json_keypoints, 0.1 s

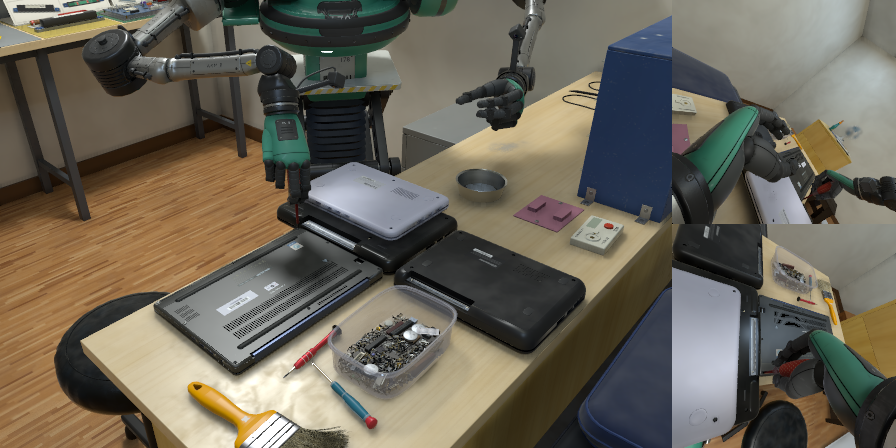R 436 -120 90, -13 -7 -99, 98 13 -14, 10, tips 16 33 124, 24 58 125, 7 57 125, -10 43 56, -22 42 51. L 363 211 207, 37 -93 -2, -93 -36 -3, 42, tips 15 -18 124, 23 -75 126, 6 -75 125, -10 -40 66, -21 -39 60. Base. Camera 1373 -137 584, -85 8 -51, 11 99 -2
{"right": {"points": [451.6, -112.1, 208.9, 421.7, -122.3, 92.2, 450.8, -118.4, 88.2], "thumb": [16.0, 32.9, 124.3], "index": [24.3, 58.3, 125.3], "middle": [6.6, 56.9, 124.5], "ring": [-9.8, 43.5, 55.8], "little": [-21.6, 42.3, 50.5]}, "left": {"points": [318.7, 322.8, 209.5, 333.8, 199.8, 205.9, 391.3, 222.4, 208.0], "thumb": [14.5, -18.1, 124.5], "index": [23.2, -74.8, 125.6], "middle": [5.9, -74.9, 125.4], "ring": [-10.2, -40.4, 66.1], "little": [-21.4, -38.8, 59.6]}, "base": [0.0, 0.0, 0.000]}

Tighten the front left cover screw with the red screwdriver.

{"right": {"points": [453.4, -117.8, 206.5, 425.8, -119.4, 89.3, 445.8, -122.9, 86.4], "thumb": [18.4, 49.9, 119.0], "index": [21.4, 48.9, 121.9], "middle": [5.9, 51.9, 122.5], "ring": [-9.9, 43.6, 55.7], "little": [-21.2, 42.4, 50.5]}, "left": {"points": [319.4, 322.9, 209.2, 334.3, 200.0, 205.7, 392.1, 222.6, 207.7], "thumb": [14.6, -18.2, 124.5], "index": [23.2, -74.9, 125.5], "middle": [5.9, -75.0, 125.4], "ring": [-10.2, -40.5, 65.6], "little": [-21.1, -38.8, 59.6]}}
